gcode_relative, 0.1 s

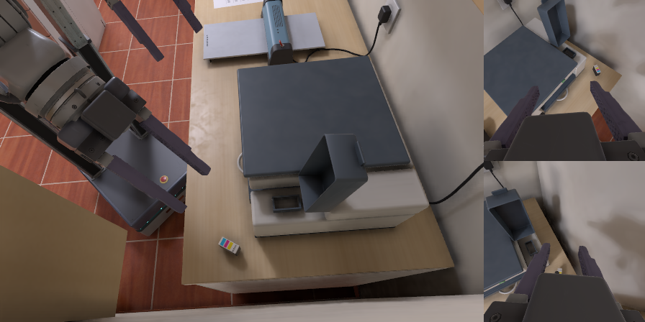R 856 -4 417, 67 16 -72, 23 -97 0, 44. L 637 170 416, 69 0 -72, 0 -100 0, 80. Camera 1009 -38 715, -37 30 -88, 74 67 -8

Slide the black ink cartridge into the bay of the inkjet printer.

G4 P0
